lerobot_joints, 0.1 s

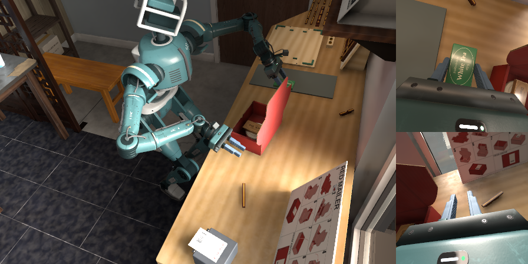R joints 73 62 -86 123 4 -62 86, 564 -242 133, 95 -1 -30, -1 -100 1, 26. L joints 87 55 -83 112 57 -80 67, 545 250 126, 58 9 -81, 15 -99 -1, 57. Torso joints 301. Base. Camera 955 -978 1145, -43 53 -73, 83 54 -10
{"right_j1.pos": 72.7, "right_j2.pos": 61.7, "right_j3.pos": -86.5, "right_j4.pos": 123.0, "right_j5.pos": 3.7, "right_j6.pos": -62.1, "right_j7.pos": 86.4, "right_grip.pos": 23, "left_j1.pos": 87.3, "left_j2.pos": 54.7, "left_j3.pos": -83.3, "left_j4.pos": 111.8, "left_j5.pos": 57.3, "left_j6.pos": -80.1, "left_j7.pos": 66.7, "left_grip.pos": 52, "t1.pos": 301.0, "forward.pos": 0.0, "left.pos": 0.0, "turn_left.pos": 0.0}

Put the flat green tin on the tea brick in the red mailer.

{"right_j1.pos": 72.8, "right_j2.pos": 61.8, "right_j3.pos": -86.4, "right_j4.pos": 123.1, "right_j5.pos": 4.0, "right_j6.pos": -62.1, "right_j7.pos": 86.3, "right_grip.pos": 23, "left_j1.pos": 87.8, "left_j2.pos": 47.5, "left_j3.pos": -82.6, "left_j4.pos": 115.9, "left_j5.pos": 56.6, "left_j6.pos": -86.2, "left_j7.pos": 74.0, "left_grip.pos": 38, "t1.pos": 300.5, "forward.pos": 0.2, "left.pos": 0.0, "turn_left.pos": 0.0}
